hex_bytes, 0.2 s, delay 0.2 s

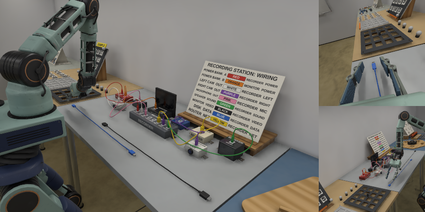R -492 460 1260, -52 56 65, 77 -2 64, 59. Base. Camera 533, 1 37 93, 100 -3 0

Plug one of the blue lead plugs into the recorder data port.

7997FA8A1800800800D47800800800
